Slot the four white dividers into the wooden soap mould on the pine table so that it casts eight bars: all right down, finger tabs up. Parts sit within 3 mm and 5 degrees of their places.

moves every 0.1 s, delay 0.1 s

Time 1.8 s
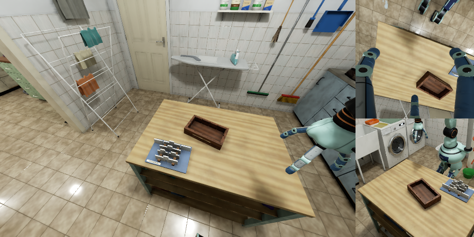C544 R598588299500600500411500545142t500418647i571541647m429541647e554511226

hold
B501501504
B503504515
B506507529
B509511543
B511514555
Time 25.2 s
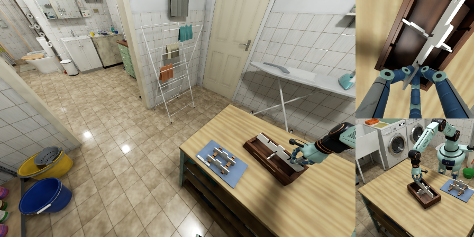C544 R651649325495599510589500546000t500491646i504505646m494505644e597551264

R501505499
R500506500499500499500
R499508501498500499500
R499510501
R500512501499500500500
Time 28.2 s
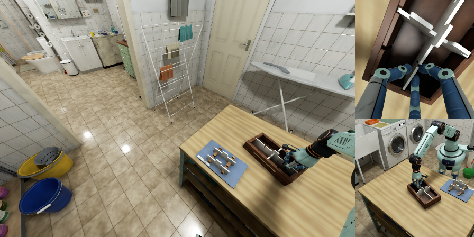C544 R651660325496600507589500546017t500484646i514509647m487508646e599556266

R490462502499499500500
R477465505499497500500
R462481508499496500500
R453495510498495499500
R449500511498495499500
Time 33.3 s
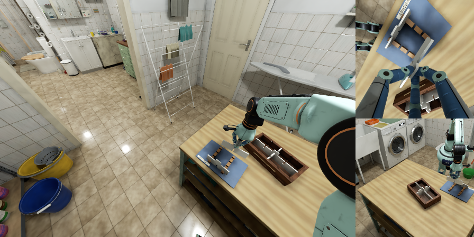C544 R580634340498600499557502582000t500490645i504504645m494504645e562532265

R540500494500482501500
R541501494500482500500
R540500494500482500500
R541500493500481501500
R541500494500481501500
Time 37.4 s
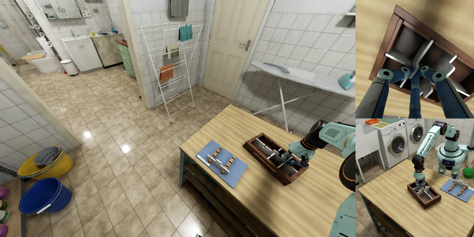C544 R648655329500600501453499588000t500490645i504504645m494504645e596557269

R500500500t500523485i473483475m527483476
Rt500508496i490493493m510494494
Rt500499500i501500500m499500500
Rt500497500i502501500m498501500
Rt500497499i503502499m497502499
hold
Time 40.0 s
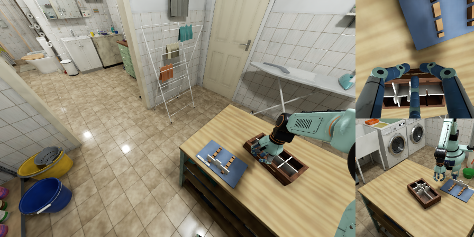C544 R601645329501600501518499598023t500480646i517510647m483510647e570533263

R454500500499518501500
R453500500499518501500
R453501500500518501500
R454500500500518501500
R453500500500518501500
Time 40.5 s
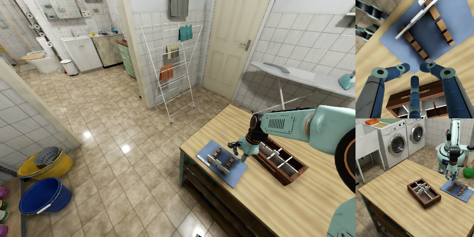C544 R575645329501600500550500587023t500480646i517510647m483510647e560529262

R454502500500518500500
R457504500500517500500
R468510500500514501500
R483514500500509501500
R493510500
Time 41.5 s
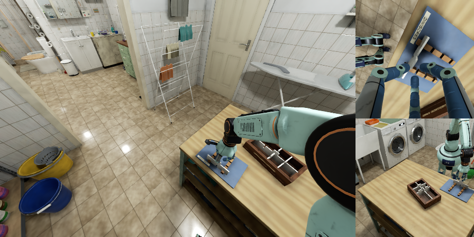C544 R555651329500600500572500569023t500480646i517510647m483510647e553530265

R500519500
R500516500
R500510500
hold
hold
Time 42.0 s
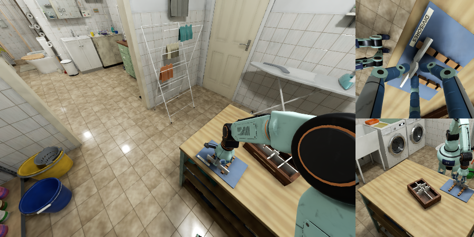C544 R555658329500600500573501569023t500480646i517510647m483510647e554533268

hold
Rt500504501i496497500m505497500
hold
Rt500505500i496497500m505497500
Rt500506500i495498500m505497500
Rt500506500i495498500m505497500
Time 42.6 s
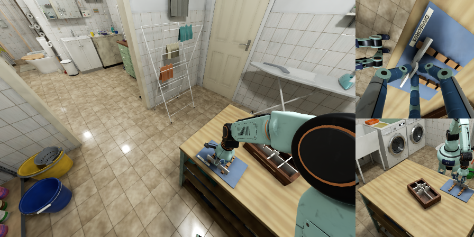C544 R555658329500600500573501569012t500486647i513507647m489507647e554533268

Rt500506500i495497500m505497500
Rt500500499i495497500m506496499
Rt500508496i492495495m509494494
Rt500521488i478487483m523485482
Rt500532479i469481470m531480469
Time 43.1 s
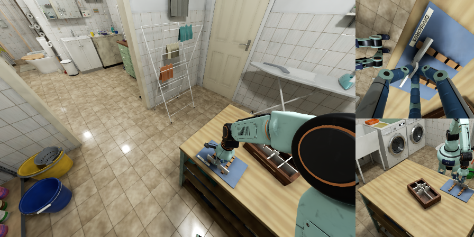C544 R555658329500600500573501569001t500489647i506505646m495505646e554533268

R500493500t500533475i468479466m533478464
R500482500i467479466
R500470500t500532476
R501459500t500531477m532477465
R505457502500503500500m534478464
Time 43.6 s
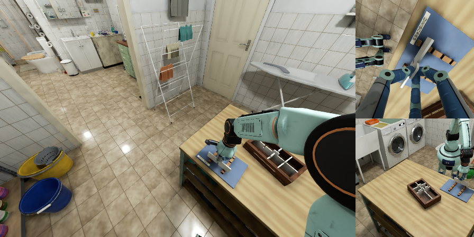C544 R555645329499600500573500569000t500491646i505505645m495505646e553527262

R511467504500509500500
R517478506500514500500
R523486507500517500500
R526492508500518500500
R528497509501518500500
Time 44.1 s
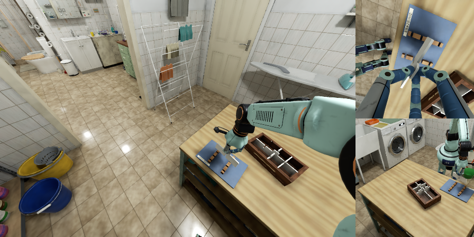C544 R565633332499600501588500548000t500491646i505505645m496505646e556525259

R528500509501518500500
R528501508501519500500
R528500509501518499500
R528500509501518499500
R528500509501518500500
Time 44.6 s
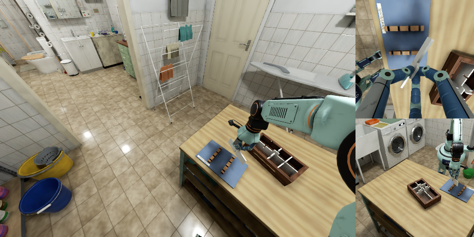C544 R581633337500600502599500515000t500491646i505505645m496505646e562529262

R527500508501518500500
R527500508501518499500
R528500509501519499500
R528500509501519500500
R527500509501518500500
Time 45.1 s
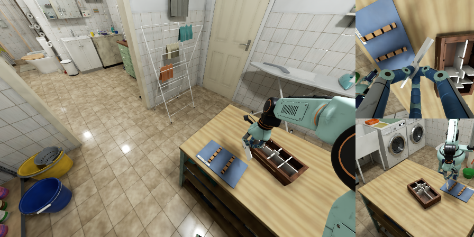C544 R596633342501600504598500480000t500491646i505505645m496505646e568534266

R528500509501518499500
R527500509501518499500
R528500509501518500500
R528500508501518500500
R528500509501518499500
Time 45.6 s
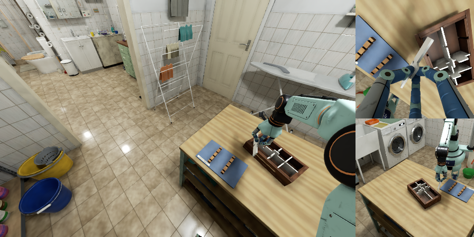C544 R611633347502600504585501448000t500491646i505505645m496505646e575541270

R528500509501519499500
R528501509501519500500
R528500509501518500500
R527501508501518499500
R527501509501518499500
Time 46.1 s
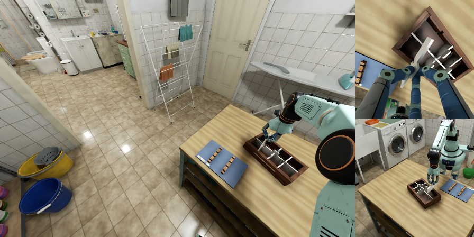C544 R626634352504600505562501422000t500491646i505505645m496505646e582552275

R524505508501516500500
R518511506500511500500
R511511503500507499500
hold
hold
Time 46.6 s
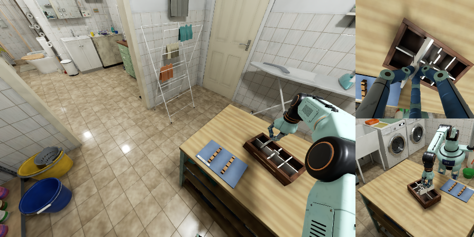C544 R634637354505600504546501411000t500491646i505505645m496505646e587561278

hold
hold
R500505501
R499509501500501500500
R499512500
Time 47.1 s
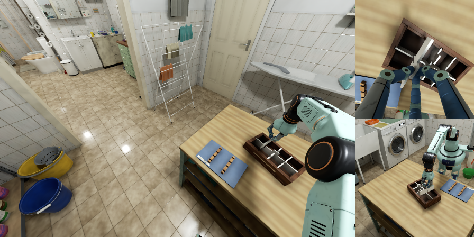C544 R634639354505600504546501411000t500491646i505505645m496505646e587561278

R499512500500501500500
R500510500
R500509499
R499507499
R498505499500500501500
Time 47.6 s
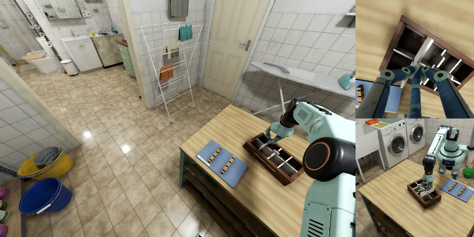C544 R634645354505600504545501411000t500491646i505505645m496505646e587563279

R499505500499500502500
R501507500498500503500
R503509501498500504500
R503511502499500504500
R502514502
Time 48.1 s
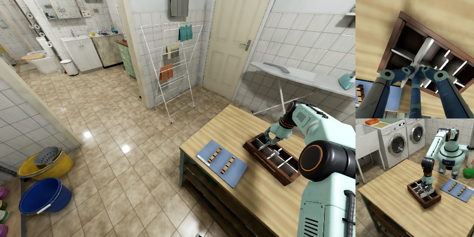C544 R634649354500600501545501411000t500491646i505505645m496505646e590570281

R501515501
R500515500
R500512500
R500507500
hold
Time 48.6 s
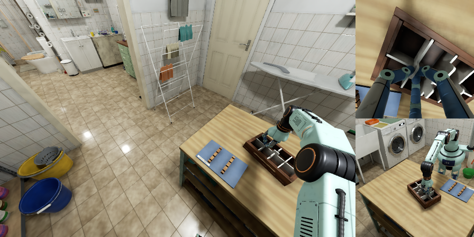C544 R635655355499600502545502411000t500491646i505505645m496505646e590573282

hold
Rt500517490i481488486m520487485
Rt500500501i499500500m501500500
Rt500498500i502501500m498501500
Rt500496499i503502499m497502499
Rt500495499i504501500m494502500
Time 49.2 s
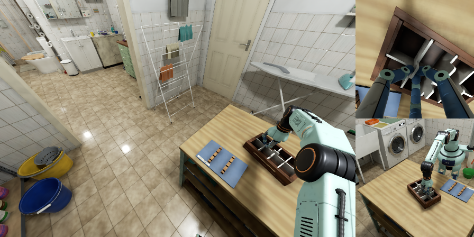C544 R635655355499600502545502411005t500488647i507507646m494507646e590573282

Rt500495500i505501501m494501501
Rt500498500
Ri503500501m497500500
hold
hold
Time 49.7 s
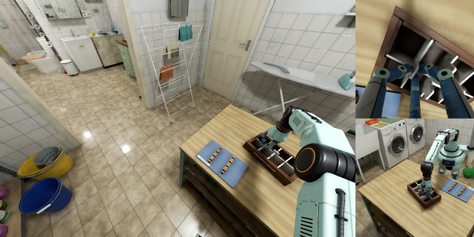C544 R635656354499600502545502411015t500484646i513508646m487508646e590573282

R500488500t500488500i511506500m489506500
R499474500t500486500i513507500m487507500
R497461496499500500500i511506500
R494453491
R490452483499500499500
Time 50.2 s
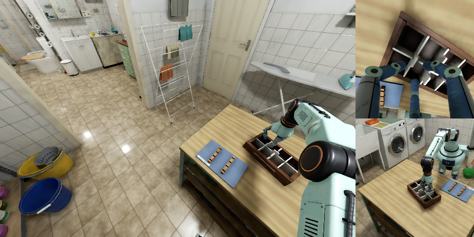C544 R633640353499600501545501411043t500470646i525514647m475515646e588564279

R487456478
R487467480499500500500
R491478485
R496489492
hold
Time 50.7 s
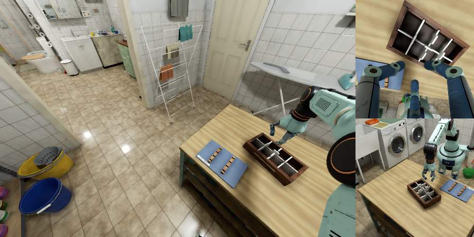C544 R628624344500600500545500411044t500470646i526515647m474515646e583547271

hold
hold
hold
hold
hold
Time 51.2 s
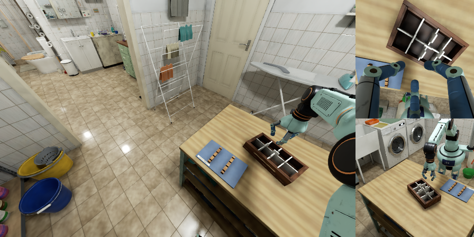C544 R628625344500600500545500411044t500470646i526515647m474515646e583547271

hold
hold
hold
hold
hold
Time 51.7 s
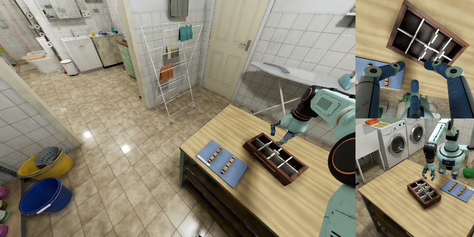C544 R628625344500600500545500411044t500470646i526515647m474515646e583547271

done
